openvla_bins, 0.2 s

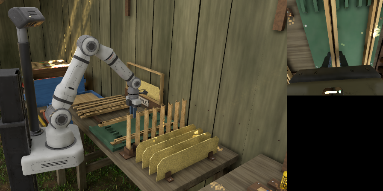R -68 128 1569, -4 94 35, 59 30 -75, 24. Base. Camera 748, 3 -94 -34

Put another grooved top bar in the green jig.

147 142 105 128 128 128 1 128 128 128
